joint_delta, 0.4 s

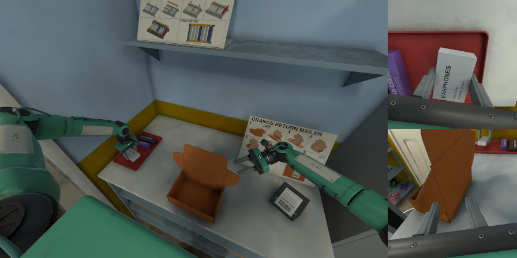R joints 63 25 -85 69 -42 71 -96, 576 7 178, -46 79 -41, 87 50 -2, 45. L joints 82 73 -122 80 94 -51 88, 495 617 58, 0 1 -100, -99 16 0, 55. Torso joints 748. Base. Camera 134 37 767, 68 30 -66, 41 -91 0

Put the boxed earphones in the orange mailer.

R501500500500500500501500 L581553495687397425516498 T499 B500500500
